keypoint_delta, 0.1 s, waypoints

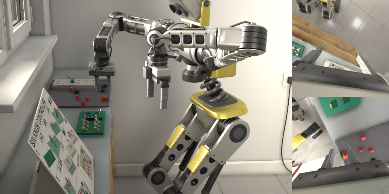R -187 619 1887, 1 99 14, -100 0 5, 39. L 41 487 1374, 0 100 0, 34 0 -94, 110. Base. Camera 710, 0 33 94, 100 -1 0

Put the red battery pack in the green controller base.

R498523602500502468500503468 L499500500501500500501501500 B500500500
